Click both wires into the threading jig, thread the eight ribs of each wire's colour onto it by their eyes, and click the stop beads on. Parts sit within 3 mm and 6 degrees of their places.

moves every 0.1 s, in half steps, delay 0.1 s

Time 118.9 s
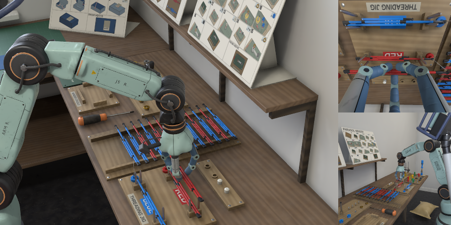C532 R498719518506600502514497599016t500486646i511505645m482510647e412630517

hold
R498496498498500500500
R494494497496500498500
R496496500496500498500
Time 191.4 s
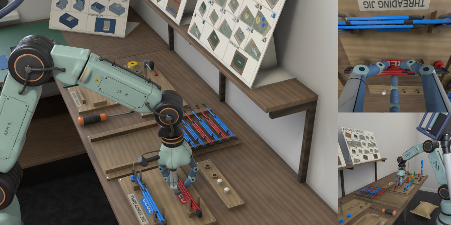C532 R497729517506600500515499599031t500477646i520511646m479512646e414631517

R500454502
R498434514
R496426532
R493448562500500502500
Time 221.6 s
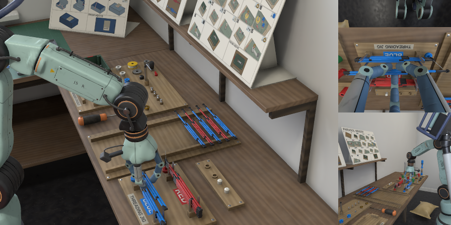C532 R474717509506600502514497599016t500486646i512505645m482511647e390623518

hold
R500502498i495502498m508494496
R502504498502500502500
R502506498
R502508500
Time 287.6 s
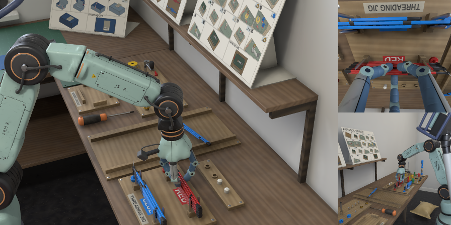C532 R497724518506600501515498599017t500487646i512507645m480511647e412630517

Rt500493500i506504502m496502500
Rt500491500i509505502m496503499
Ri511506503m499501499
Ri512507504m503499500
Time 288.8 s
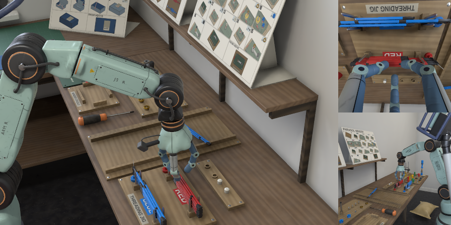C532 R497718519506600501515498599032t500477646i521512647m479512647e410629517

R510492604500490502500
R510502610500488502500
R510502608502488504500
R512502606502490504500
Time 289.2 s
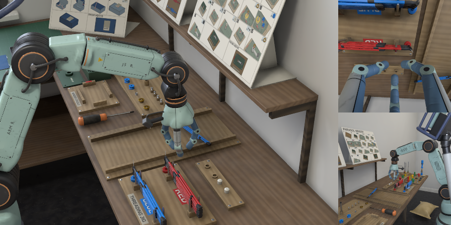C532 R499712542505600500509500600032t500477646i521512647m479512647e414631521

R512502608502490502500
R512502610500488502500
R510502608500488502500
R510504608502488502500
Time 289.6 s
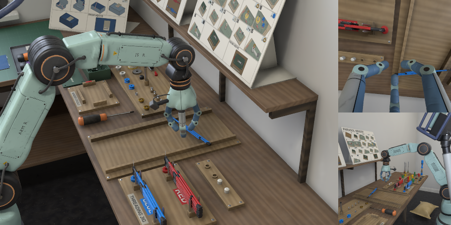C532 R501712563503600500502500600032t500477646i521512647m479512647e422637529

R510510604502490502500
R509522596500490502500
R507532579500490502500
R506532557
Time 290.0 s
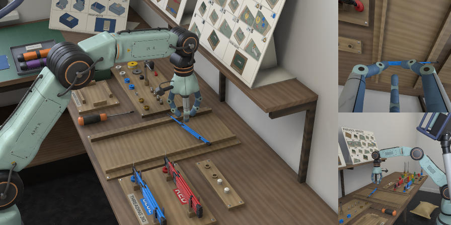C532 R503715588500600499493501600032t500477646i521512647m479512647e431647541

R504524535502498500500
R502512516
hold
hold
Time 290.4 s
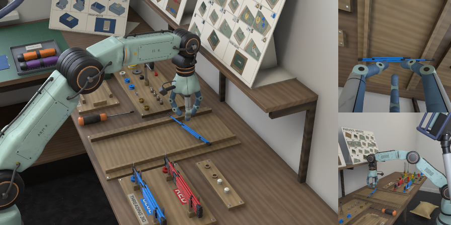C532 R504720597500600499490501599032t500477646i521512647m479512647e434653546

R500504498
R498524498
R496544496
R496548496
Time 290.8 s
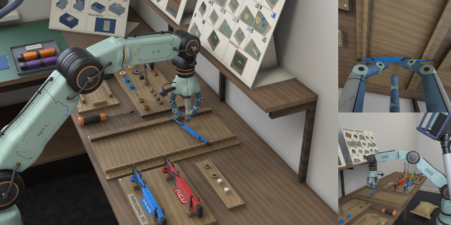C532 R504721597500600499490501599032t500477646i521512647m479512647e434653546

R496540498
R496530500
R498522500
R500516500
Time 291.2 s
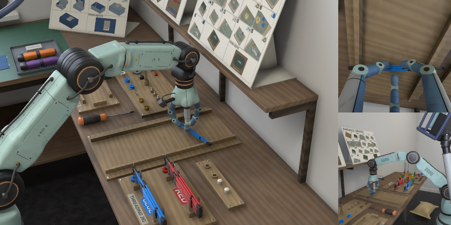C532 R503731596500600499490501599032t500477646i521512647m479512647e434653546

R502512500
hold
R500502498
hold
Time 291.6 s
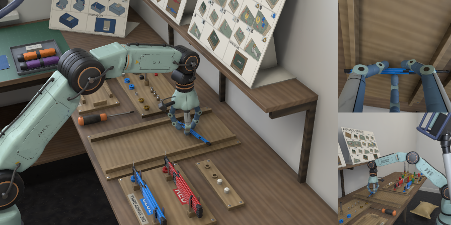C532 R503734596500600500490500599032t500477646i521512647m479512647e435654546

hold
Rt500504500i496498500m505497500
hold
Rt500504501i496498500m505497500
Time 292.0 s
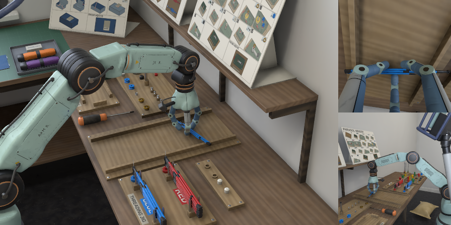C532 R503734596500600500490500599028t500479646i519511647m481511647e435654546

Ri496497500m501499500
Rt500499500i495497500
hold
Ri494498499
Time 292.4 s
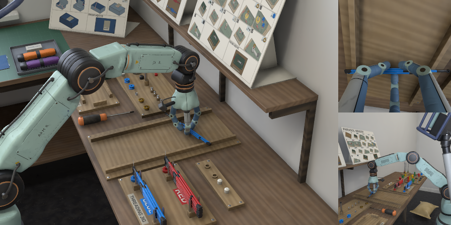C532 R503734596500600500490500599023t500480647i516509647m482510648e435654546

Ri494497499
Rt500504499i495498498m506497498
Rt500506498i494497496m509496496
hold
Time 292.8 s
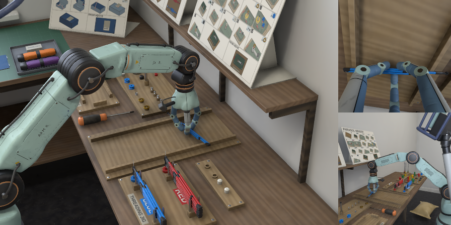C532 R503734596500600500490500599020t500481646i513506647m482510647e435654546

hold
R500498500
R498488500t500502499
R498472500
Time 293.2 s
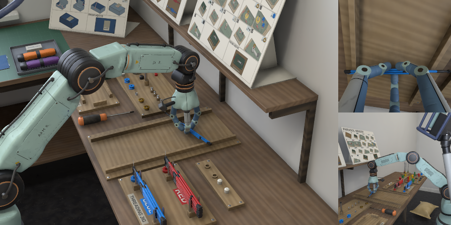C532 R503734596500600499490501599017t500483646i512504645m483510647e435654546

R498448498i496501499
R499428492500502500500
R491422469500504498500
R482428444500506498500i495501499
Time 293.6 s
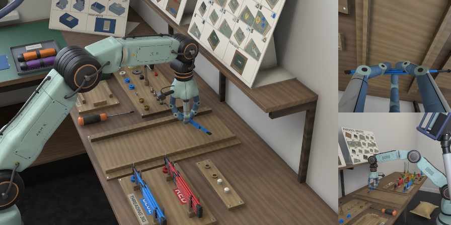C532 R503721594500600500491500600017t500483645i512504645m483510647e433651545

R471452418500508498500m507495497
R467482404500508500500
R465496397500508500500
R468498396500508498500
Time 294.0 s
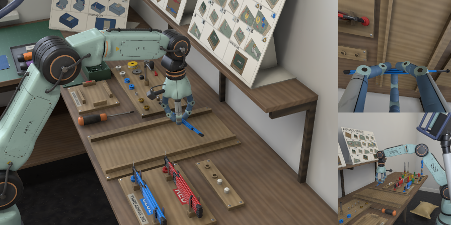C532 R497713579502600500496500600017t500483645i512504645m482510647e423639534

R466498395500508498500
R466498393500508500500
R466498395500508500500
R466498395498508500500
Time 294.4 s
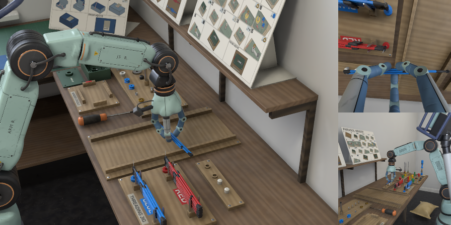C532 R489713553503600502503498600017t500483645i512504645m482509647e410630523

R466498395498508500500
R467498398498506498500
R466502395500506498500
R465508397500508500500
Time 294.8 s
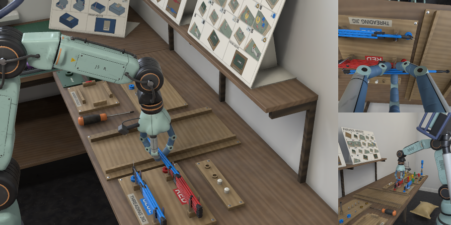C532 R482713530505600502508498600017t500483645i512504645m482509647e398625517

R470514408498508500500
R477518423498508500500
R482516444
R488512464
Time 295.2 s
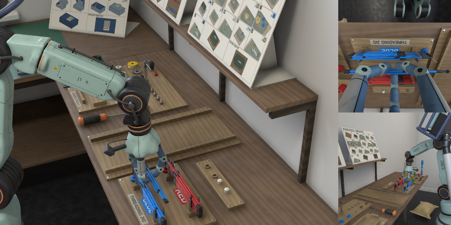C532 R475716511506600503514496599017t500483645i512504645m482509647e391624517

R496506483
R498502496498500500500
hold
hold
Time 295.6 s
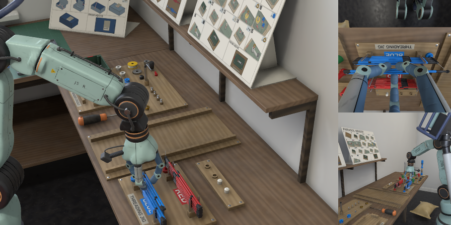C532 R474717508506600502514497599017t500483645i512504645m482509647e391623518

R500502498502500500500
R498504496504500502500
R498506496
R500506498
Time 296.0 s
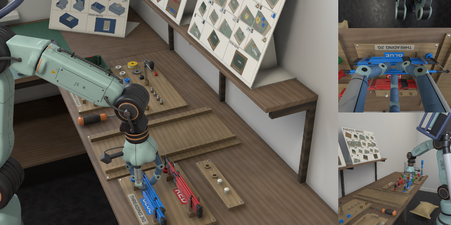C532 R474718508505600504514496599017t500483645i512504645m482509647e391624518

R500508500
R500508500
R500510500
R500510500
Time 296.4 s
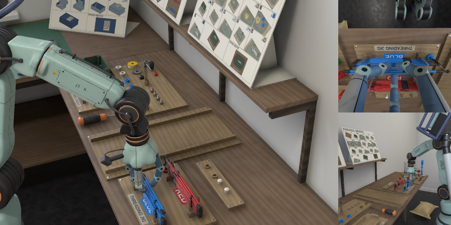C532 R474719508505600503514496599017t500483645i512504645m482509647e392624518

hold
R500502500
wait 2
R500502500
R500504500
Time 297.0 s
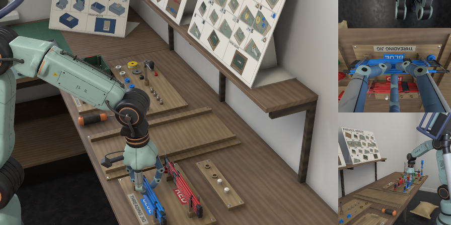C532 R474721508505600503514496599017t500483645i512504645m482509647e393624517

R500512498
R500520498
R500518500
R500510500
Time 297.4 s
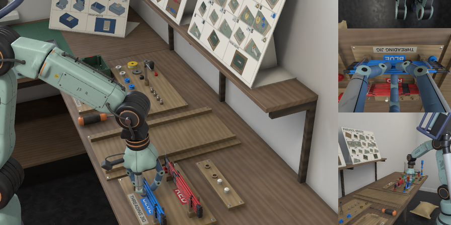C532 R474723507505600503514496599017t500483645i512504645m482509647e394624517

R500504500
R500502500
hold
hold
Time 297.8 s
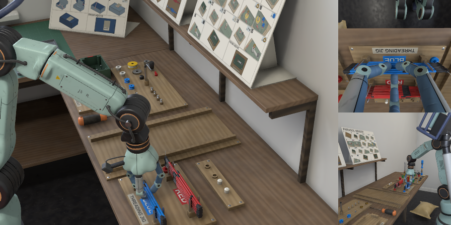C532 R474725507505600503514496599017t500483645i512504645m482509647e394624517

Rm508496496
Rt500501500i498502499m506497497
Rt500498501i503504501m503499499
Rt500497501i505506501m500501500
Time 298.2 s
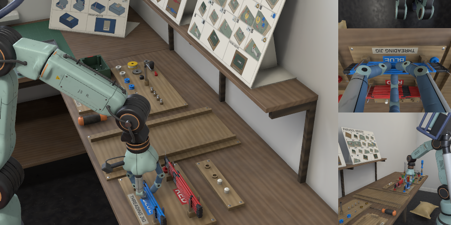C532 R474725507505600503514496599018t500483646i512504645m482510647e394624517

Rt500497501i505506501
Rt500497501i504505501
Rm501500499
Rt500499500i501501500
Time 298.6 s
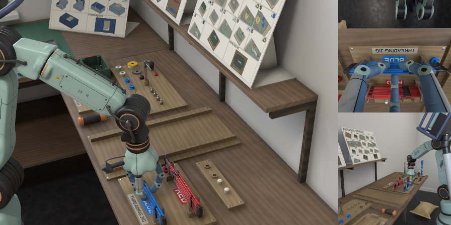C532 R474725507505600503514496599026t500479647i518510647m481511647e394624517

R500496500t500501500
R500486500i499499500
R502472500
R508456503
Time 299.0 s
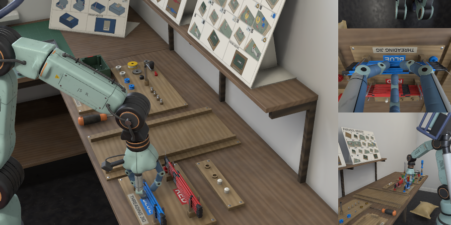C532 R474723508505600503514496599026t500479647i518511647m482511647e394624517

R517450508500502500500m501499500
R534462516500514502500
R550478522500526502500
R559492527500532502500
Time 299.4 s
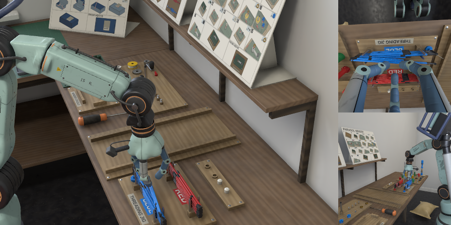C532 R480714510504600503521496598025t500480647i518510647m483510647e394624517

R561498527500534500500
R559502527502534500500
R560502525502534500500
R560502525500534500500m499500500
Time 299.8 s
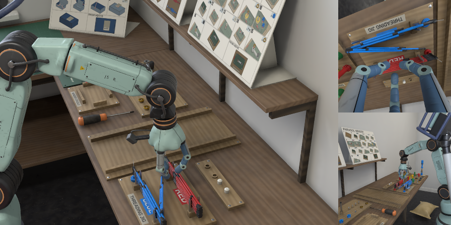C532 R493713516503600502545497589024t500480647i518510647m483510647e406627517

R559500527500534502500
R559500527500534500500
R560502525500534500500
R558504525500534500500
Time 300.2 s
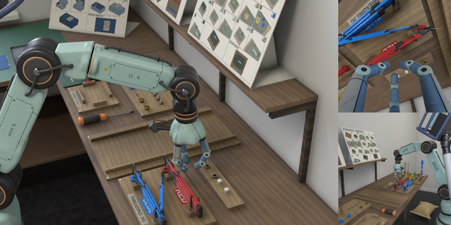C532 R504713521502600500564498577025t500480647i518510647m482510647e418633517

R558508525500534500500
R558516525502534500500
R554526522502534500500
R546534519500534500500
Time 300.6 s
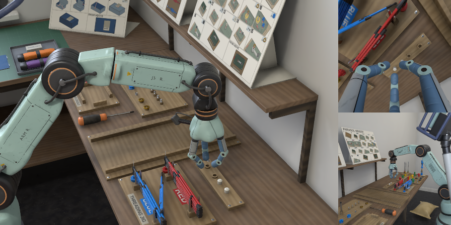C532 R518715527501600500584499555025t500480647i518510647m482510647e431641519

R536536516500532500500
R527528511500520500500
R517518506
R510510503
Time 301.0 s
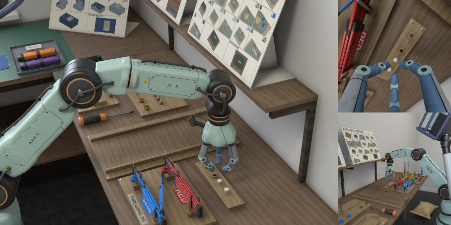C532 R526722530500600499592501538025t500480647i518510647m482510647e440649520

hold
hold
hold
R492480497500484500500t500496500i503502500m497502500
R481458492500468500500
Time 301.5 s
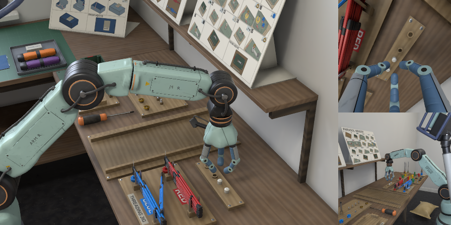C532 R526723530500600499592500538025t500480647i518510647m482510647e441650521

R460444483500464500500
R440444475500464502500
R423460467500464502500
R412482462500462502500
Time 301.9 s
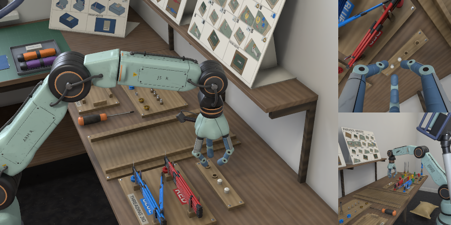C532 R520714527501600500582500557032t500476647i520512647m479512647e432642519

R408496457500464502500
R408500459498464502500
R414500462498464502500
R423498465498466502500
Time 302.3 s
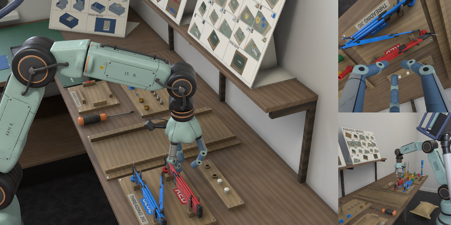C532 R499710518501600500560500580032t500476647i521512647m479512647e414630517

R443498473500480502500
R460500481500492502500
R481502492
hold
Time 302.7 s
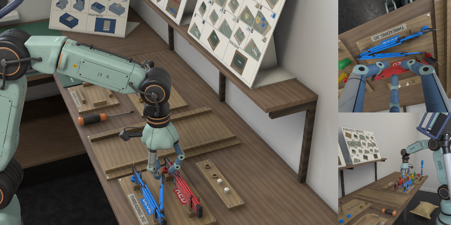C532 R485710512501600500546500589032t500476647i521512647m479512647e401626517

R500500500
hold
R500500500500504500500t500506500i495497500m505498500
R502502500498516504500
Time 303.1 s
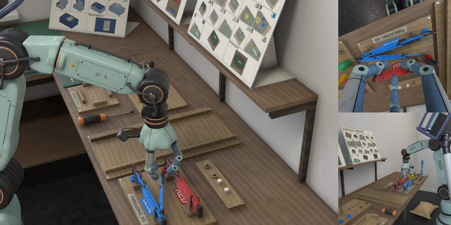C532 R485710511500600500546500589032t500476647i521512647m479512647e401626517

R502502500495528507500m504498500
R504506498495534507500t500504498i495497498m505497498
R504510498495534507500t500500499i500500499m501499500
R506514499495534507500t500499500
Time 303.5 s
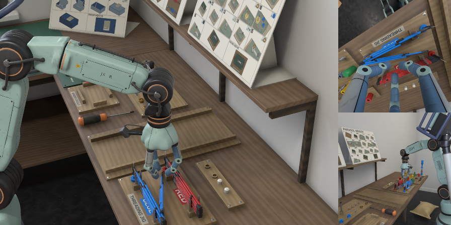C532 R485711511496600497561505579020t500482647i515509647m484510646e404627517

R508514499495536507500i502501501
R506516497495534507500
R506516497495534507500
R508518497495536507500
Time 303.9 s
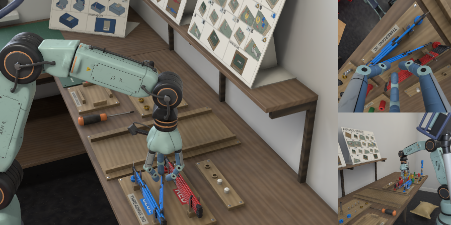C532 R486714511489599495579512561021t500481646i516509647m484509647e410629516

R508516497495534507500
R506516497495534507500
R506516497495534507500
R506514497495534507500
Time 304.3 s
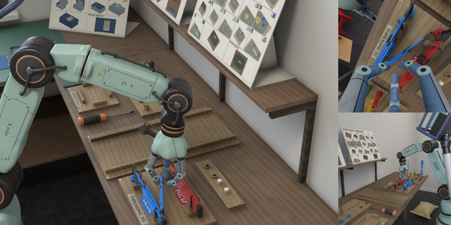C532 R488717510482598495591519537021t500481647i516509647m484509647e416632516

R504512496495534507500
R502506498495536507500
R502504500497532508500
R502502500498518504500
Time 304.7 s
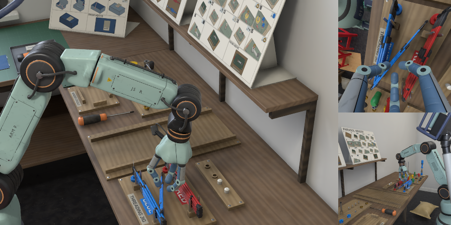C532 R488720510475597497596526511021t500481647i516509647m484509647e422634515

R500500500500506502500
hold
R500500500500500500500
hold
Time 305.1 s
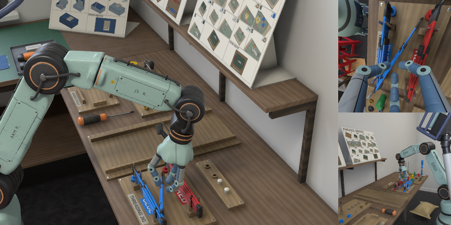C532 R488720510472596499596528502021t500481647i516509647m484509647e423635515

R500502500
R496512500
R494522499
R494524499
R494522499
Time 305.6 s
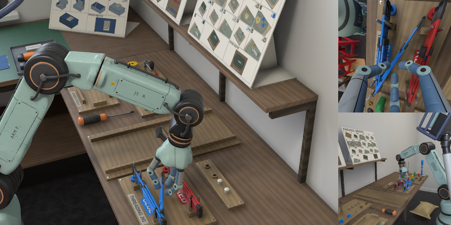C532 R488723510472596499596528502021t500481647i516509647m484509647e423635515

R494518499
R496514502
R498510502
R498508500
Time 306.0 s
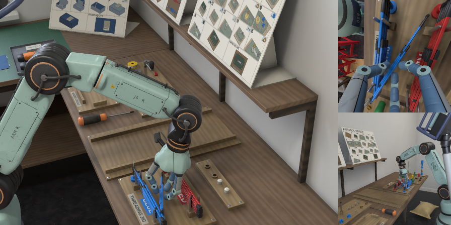C532 R487726510472596499596528502021t500481647i516509647m484509647e423635515

hold
R500502500
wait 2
Rt500505500i495497500m504497500
hold
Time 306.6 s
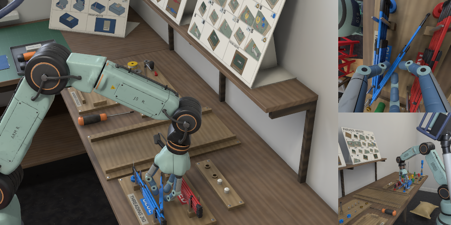C532 R486728510472596499596528502021t500481647i516509647m484509647e424636515

Rt500505500i495497500m505497500
Rt500505500i495497500m505497500
Rt500505500i495497500m505498500
Rt500500499i494497500m505497500
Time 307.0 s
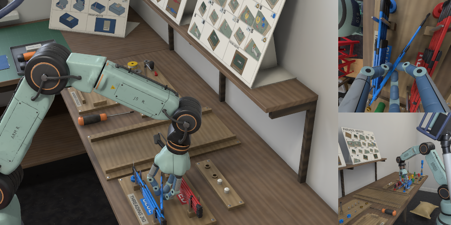C532 R486728510472596499596528502008t500487647i511506647m490506647e424636515

Rt500499499i494496499m505497499
Rt500504499i497497498m502498499
Rt500509497i495496496m505497496
Rt500510496i492495493m508496494
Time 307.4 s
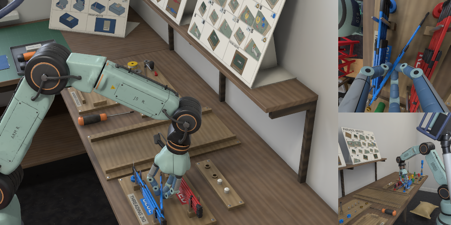C532 R486728510472596499596528502004t500487647i507505648m493504647e424636515

Ri491494494
R500496500t500507497
R500492500i493494496m507495496
R500484500
